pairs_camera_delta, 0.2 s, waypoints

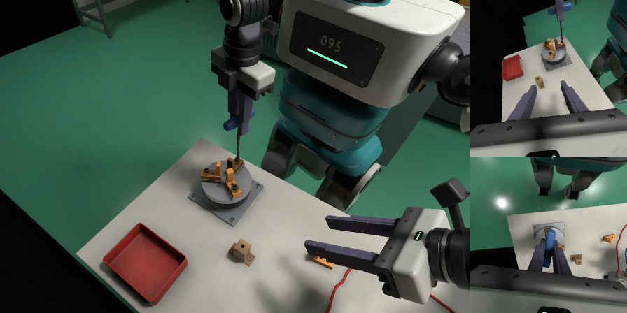R 9 -69 616, -2 65 76, 66 58 -48, 17. L 155 136 471, -58 9 81, 69 -47 55, 60. Base. Camera 634, 2 -65 -76

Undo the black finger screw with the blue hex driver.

R: position x=+0 y=+3 z=+3 rotation rx=-0.3 ry=+6.6 rz=+7.7 grip=-17 | L: position x=+0 y=+0 z=+0
